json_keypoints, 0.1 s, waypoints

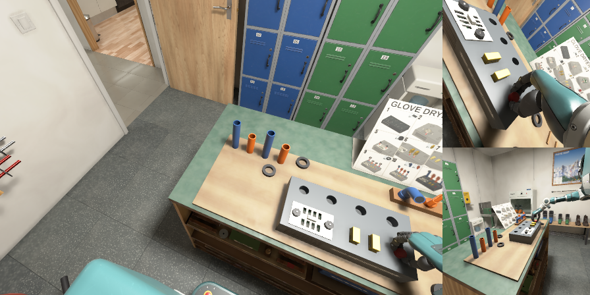R 430 -398 98, 9 -4 -100, 86 51 6, 16, tips 14 31 124, 24 62 125, 6 62 125, -10 43 56, -22 41 51. Base. Camera 120 24 733, 57 25 -79, 40 -92 0
{"arm": {"points": [419.0, -393.5, 217.2, 414.2, -407.3, 96.8, 444.9, -388.9, 98.7], "thumb": [14.0, 31.0, 124.0], "index": [24.4, 61.9, 125.3], "middle": [5.7, 61.8, 125.2], "ring": [-10.3, 43.0, 56.0], "little": [-21.9, 41.5, 50.8]}, "base": [0.0, 0.0, 0.000]}

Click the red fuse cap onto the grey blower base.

{"arm": {"points": [420.7, -393.1, 220.7, 420.6, -403.9, 100.7, 439.4, -392.7, 101.7], "thumb": [17.8, 59.5, 113.1], "index": [21.5, 48.0, 120.2], "middle": [5.5, 48.9, 119.0], "ring": [-10.6, 42.6, 55.5], "little": [-21.2, 40.6, 51.3]}, "base": [0.1, -0.3, 0.000]}
